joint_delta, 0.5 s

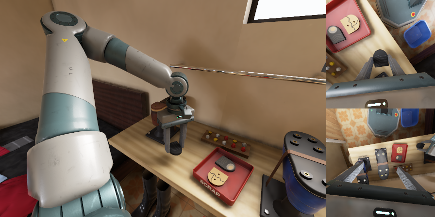R joints 153 -3 -128 59 -19 100 -135, 521 33 1170, 0 0 -100, 0 100 0, 128. L joints -8 128 8 134 117 -63 121, 390 386 832, 1 0 -100, -98 21 -1, 54. Torso joints 453. Base. Head 54 26. Camera 108 76 1210, 53 73 -44, 81 -59 0

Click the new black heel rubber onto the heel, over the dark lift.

R499500500500499500500500 L659464489368587283262491 B500500500
